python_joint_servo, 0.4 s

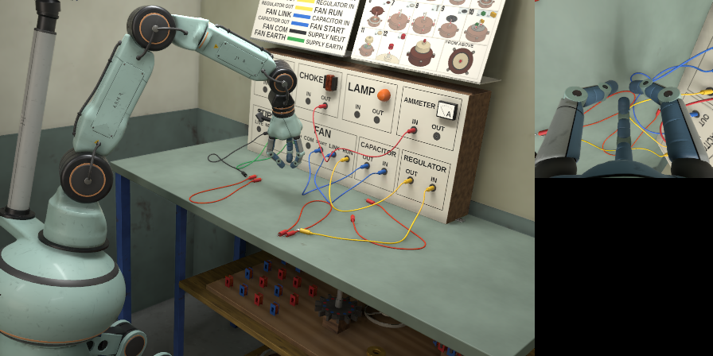R joints 24 8 96 17 52 -7, 490 -166 110, 27 5 -96, 87 -44 22, 19, tips 0 -18 147, 15 9 147, -15 9 146. Torso joints 101. Base. Camera -693 -1259 630, 67 66 -34, 72 -69 7
arm.servo_j([0.425, 0.135, 1.678, 0.304, 0.916, -0.114])
arm.gripper.move(0.019)
arm.move_thumb(0.000, -0.018, 0.147)
arm.move_index(0.015, 0.009, 0.147)
arm.move_middle(-0.015, 0.009, 0.146)
torso.move(0.101)
base.move(0.000, 0.000, 0.000)

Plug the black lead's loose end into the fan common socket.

arm.servo_j([0.207, 0.177, 1.592, 0.100, 1.057, -0.435])
arm.move_middle(-0.015, 0.009, 0.147)
